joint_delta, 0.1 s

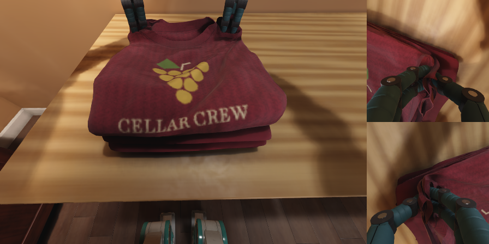R joints 87 33 -73 57 -81 92 56, 528 -109 97, -25 7 -97, -93 25 26, 1, tips 0 -13 146, 12 6 147, -12 5 147. L joints 92 36 -84 60 -72 86 60, 527 108 97, -24 -9 -97, 91 32 -26, 0, tips 0 12 145, 12 -4 147, -12 -4 146. Torso joints 481. Base. Head 0 58. Camera 177 0 221, 53 0 -85, 0 -100 0

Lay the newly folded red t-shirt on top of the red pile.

R499495499490499499494499t500529483i500478487m500477487 L499491500478503505493500t500472484i500523487m500521488 E500499
